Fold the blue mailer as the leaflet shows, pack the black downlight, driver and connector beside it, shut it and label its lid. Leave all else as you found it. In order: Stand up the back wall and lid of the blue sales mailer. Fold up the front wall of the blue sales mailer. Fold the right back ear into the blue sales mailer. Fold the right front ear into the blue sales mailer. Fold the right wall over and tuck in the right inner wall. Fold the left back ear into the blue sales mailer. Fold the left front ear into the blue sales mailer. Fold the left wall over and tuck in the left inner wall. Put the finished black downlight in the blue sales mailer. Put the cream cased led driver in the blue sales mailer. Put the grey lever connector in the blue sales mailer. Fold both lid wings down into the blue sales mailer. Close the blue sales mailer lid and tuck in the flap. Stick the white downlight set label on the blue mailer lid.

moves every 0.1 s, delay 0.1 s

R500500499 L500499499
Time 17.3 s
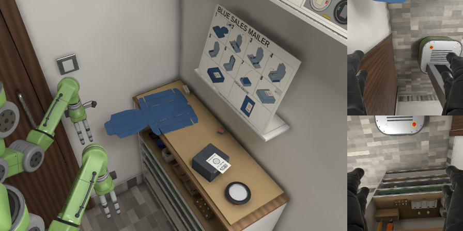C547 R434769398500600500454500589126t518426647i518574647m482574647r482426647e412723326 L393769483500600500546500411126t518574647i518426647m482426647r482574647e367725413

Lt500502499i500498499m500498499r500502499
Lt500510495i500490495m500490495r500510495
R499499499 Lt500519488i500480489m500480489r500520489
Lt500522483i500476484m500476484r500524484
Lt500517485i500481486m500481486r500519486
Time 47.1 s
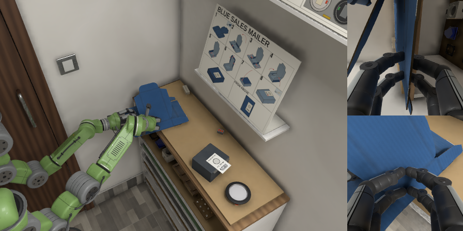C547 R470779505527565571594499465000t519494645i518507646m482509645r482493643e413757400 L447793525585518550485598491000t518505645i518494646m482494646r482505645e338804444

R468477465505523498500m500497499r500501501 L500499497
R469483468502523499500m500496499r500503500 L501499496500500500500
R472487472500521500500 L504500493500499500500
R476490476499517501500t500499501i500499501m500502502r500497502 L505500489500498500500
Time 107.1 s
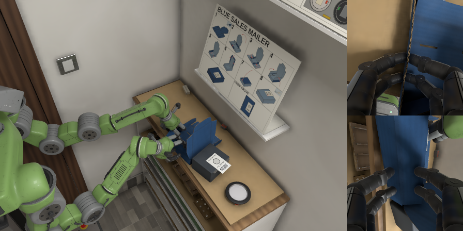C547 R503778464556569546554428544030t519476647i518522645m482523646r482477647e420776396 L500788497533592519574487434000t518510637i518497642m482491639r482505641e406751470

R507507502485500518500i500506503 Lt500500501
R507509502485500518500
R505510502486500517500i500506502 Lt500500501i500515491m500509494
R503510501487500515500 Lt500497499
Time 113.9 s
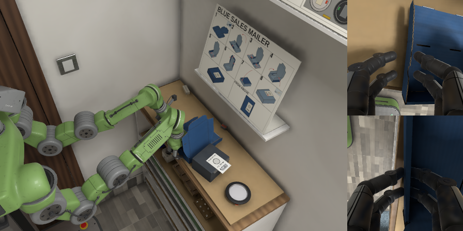C547 R503788466510599509575486564001t518494645i518511644m482509643r482492643e440748413 L497777501549586512562475425026t519521647i518479647m482479647r482522647e398754474

R492500509499502500500 L486488516498521479500
R493499510499502500500 L487492514499524477500
R493499510500503500500 L488496511501526476500
R493499510500503500500 L491499508503527477500
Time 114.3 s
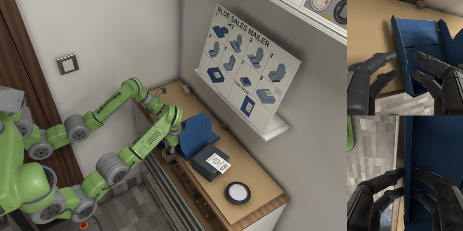C547 R501788470510599508578487562001t518494645i518511644m482509643r482492643e439747415 L493772506574567491524461411025t519521647i518479647m482480646r482521647e385766480

R492499510500504500500 L493500504504528477500
R492499511500504501500 L495501502505529477500
R492500511500504501500 L496502501507529477500
R492500511500504500500 L498503500507529478500
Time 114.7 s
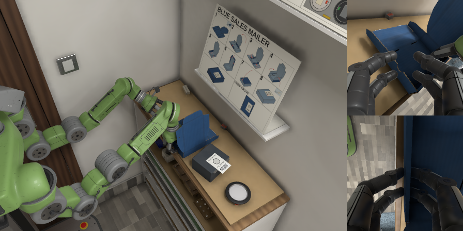C547 R497788475509599507581489557001t518494645i518511644m482509643r482492643e438745418 L491772506582544464476469408025t519521647i518479647m482480646r482521647e381773487

R493499510500504500500 L498503500507529478500
R493499510500504500500 L498501500507529478500
R492499510500504500500 L497501500507528478500
R493499508 L498500499505522482500
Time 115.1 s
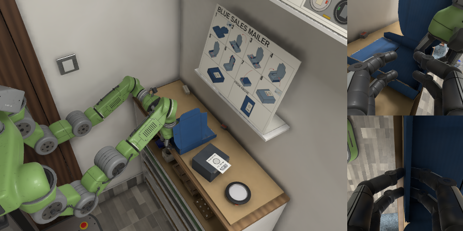C547 R495788480510599506584489553001t518494645i518511644m482509643r482492643e437744421 L490773506572525435435492425025t519521647i518479647m482480646r482521647e387771497

Re504510507 L498499499503512490500
Re505511505
Re505510504
Re505509504
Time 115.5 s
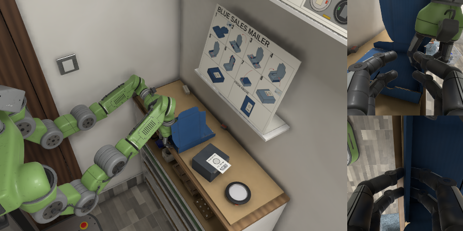C547 R494788481510599506585489552001t518494645i518511644m482509643r482492643e437744422 L489773506567521428427500432025t519521647i518479647m482480646r482521647e389768500

Re505508503
Re505509504
R500499498 L500500498
Re505509503
Re504509503 Le502498501
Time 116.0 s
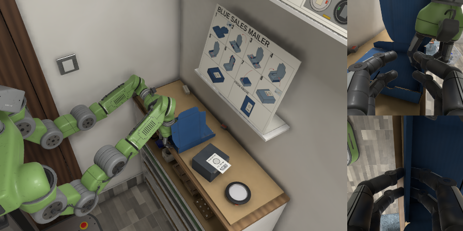C547 R494788481510599506585489552001t518494645i518511644m482509643r482492643e437744422 L489773506567521429427500432025t519521647i518479647m482480646r482521647e389768500

hold
hold
Rt500497501i500504502m500505503r500495503 L501500500500507500500t500496500i500503500m500502500r500497500
Rt500501500i500499500m500501501r500499501 L502500501500514500500t500494500i500505500m500505500r500494500
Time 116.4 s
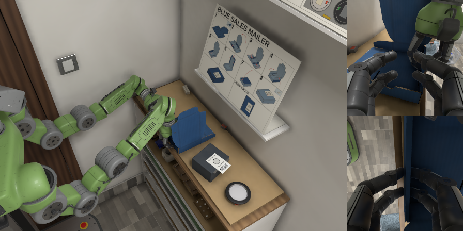C547 R494788481510599506585489552001t518494645i518511644m482509643r482492643e437747422 L490773506567521429427500432025t519521647i518479647m482480646r482521647e389768500

Rt500504498i500493498m500495499r500505498 L499500498500515500500t500494500i500505500
R500500499i500491497m500492497r500508497 L494501493500511500500t500494500i500505500m500505500r500494500
Rt500505498 L489502487501506500500t500494500i500505500m500505500r500494500
L486501485501503500500t500494500i500505500m500505500r500494500
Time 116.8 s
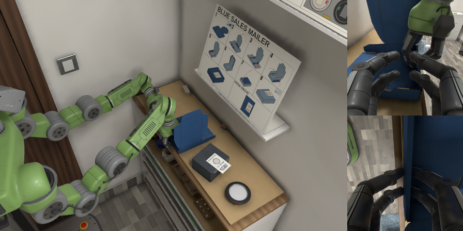C547 R494788481510599506585489552003t518493645i518511645m482510644r482492644e437747422 L489774504552520417415500447012t519513647i518485647m482485647r482514647e396759505

Rr500506498 L489501488t500494500i500505500m500505500r500494500
L495500495t500494500i500505500m500505500r500494500
Li500505500m500505500r500494500
Li500505500m500505500
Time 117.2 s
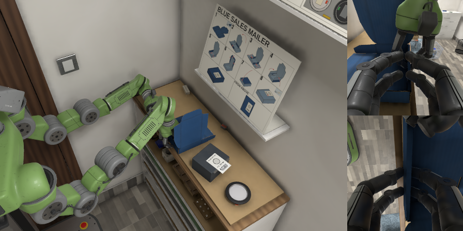C547 R494788480510599506585489552003t518493645i518511645m482510644r482492644e437747422 L485774501551521417415500448000t519505647i518491647m482491647r482508647e394761503

L499500499t500498499i500503499m500502499r500497499
L498505498t500496498i500506498m500505498r500494498
L498510498i500505498m500504498
L499514499t500496498i500506497m500505498r500494497
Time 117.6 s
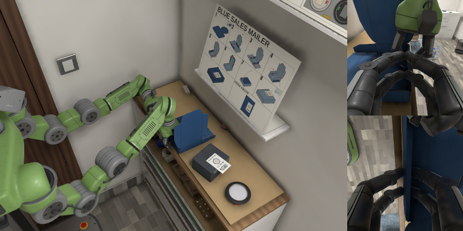C547 R494788480510599506585489552003t518493645i518511645m482510644r482492644e437747422 L485776501551521416414500448000t519505647i518492647m482492647r482505647e394762503

L500514499
L499513499
Lm500505498
Ri500491496 L499512499
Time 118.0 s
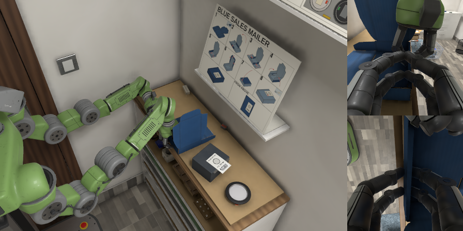C547 R494788480510599506585489552003t518493645i518512645m482511644r482492644e437747422 L485777501551520416415501448000t519504647i518492647m482493647r482505647e395762503

hold
hold
R496498498t500507497i500487494m500488495r500511495 L490498504508500506500e494500499
R491498497501498499500t500517491i500473485m500475486r500524486 L481486509515499511500t500497498i500505498e491497497
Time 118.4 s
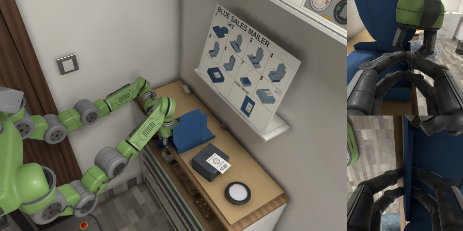C547 R494788480510599506585489552003t518493645i518512645m482511644r482492644e438747422 L486777501551519416415501448000t519504647i518492647m482493646r482505647e395762503

R486498495501493498500t500527482i500461472m500463473r500537473 L473478510520496513500
R483499493502489498500t500528481i500461471m500462472r500538471 L468475507522493514500
R485499491502485498500r500537472 L462479504521488515500r500495498
R489500490501483499500 L458483503518484514500m500504498
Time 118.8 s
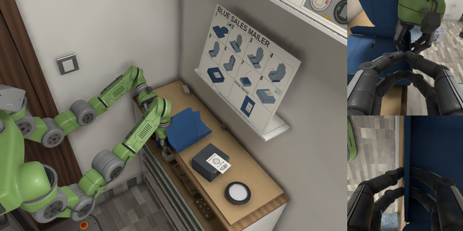C547 R489788479512599509578485561000t518494645i518510644m482509644r482493644e432752418 L474771505550551430419499441000t519505646i518492647m482493646r482505647e386761498

R496500491500480500500i500461472 L456489501513479512500
R502500494499478500500 L455492499509476509500
R506500496497477501500 L457498494504473504500t500497498
R508499497497478502500 L460502490500472499500i500504498
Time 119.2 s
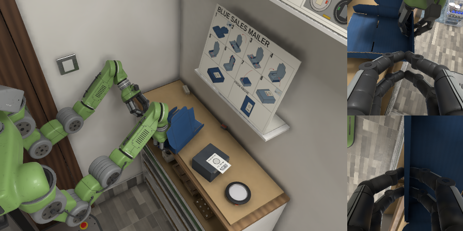C547 R488788476509599512557485581000t518494645i518510644m482509643r482493644e433753416 L457767506559569458441500419000t519505646i518492647m482492646r482505647e371768486

R510499498496478502500e516495508 L472502491498480498500e474518478
R512499499495477501500 L487500494t500497499r500496498
R513500501495477501500
R514499502495477501500 Lm500504498
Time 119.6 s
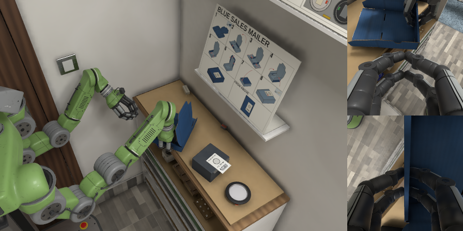C547 R491788475504600508532491594000t518494645i518510644m482509643r482493644e438751419 L448768504569567472461500408000t519505646i518492646m482492646r482505647e362774479

R512499502494477501500
R511498502494476500500
R509498504495476499500 Lt500498498
R509499505495476499500t500526483 L499499499r500496498
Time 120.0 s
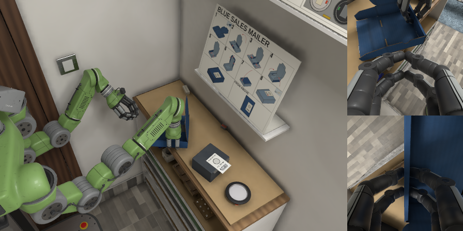C547 R497788477501600499495501600000t518494645i518510644m482509643r482493644e444745425 L448768504568567471461500408000t519505646i518492646m482492646r482505646e362774479

R510499506495477498500
R509500507495477498500 Lt500497499
R508499508495476497500
R507499509495476496500 Lm500503498
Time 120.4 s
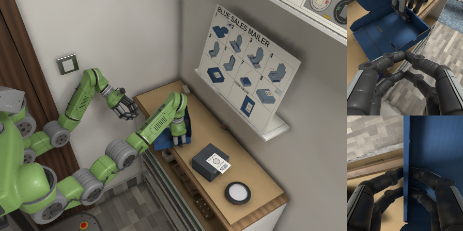C547 R501788479503600493467508594000t519494645i518510644m482509643r482493644e447743430 L448768504568567471461500408000t519506646i518493646m482492646r482505646e362774479

R506499509495477495500
R504500509495477495500
R503500510495476495500
R503500510495476495500
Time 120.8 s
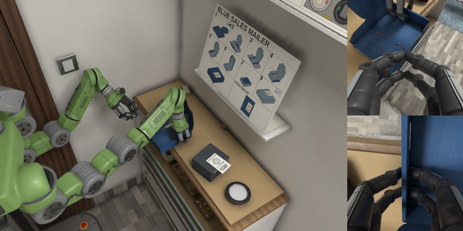C547 R504788484511599488438517577000t519494645i518510644m482508643r482493644e447742434 L448768504568567471461500408000t519505646i518493646m482492646r482505646e362774479

R502500510496476494500i500462473m500464474r500538471
R501500510496476494500
R500501510497476494500 Lt500498499i500503499
R499500511498476494500
